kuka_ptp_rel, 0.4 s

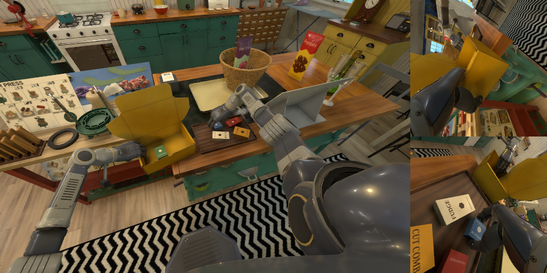R joints 24 68 -57 16 94 -81 -122, 638 -252 22, 24 5 -97, -16 99 1, 45, tips 15 15 124, 23 75 125, 6 75 125, -9 40 63, -21 39 57. L joints 55 40 -70 76 82 -61 -93, 550 171 23, 43 -13 -90, -7 98 -18, 3, tips 11 -37 121, 21 -56 124, 4 -55 126, -13 -56 122, -29 -56 110. Torso joints 638. Base. Head -17 51. Camera 107 -22 638, 60 -18 -78, -29 -96 0

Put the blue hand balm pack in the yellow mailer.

R: PTP_REL {A1 8.39, A2 0.27, A3 -2.99, A4 17.42, A5 0.24, A6 -3.21, A7 11.16}
R: GRIP(29.9)
R: SET_thumb({thumb_x 0.0, thumb_y 1.1, thumb_z 0.0})
R: SET_index({index_x 0.1, index_y -1.0, index_z -0.1})
R: SET_middle({middle_x 0.0, middle_y -1.1, middle_z -0.1})
R: SET_ring({ring_x 0.1, ring_y -0.1, ring_z -2.6})
R: SET_little({little_x -0.4, little_y 0.1, little_z -2.1})
L: PTP_REL {A1 0.09, A2 -0.03, A3 -0.02, A4 0.09, A5 -0.01, A6 -0.03, A7 0.00}
L: GRIP(0.0)
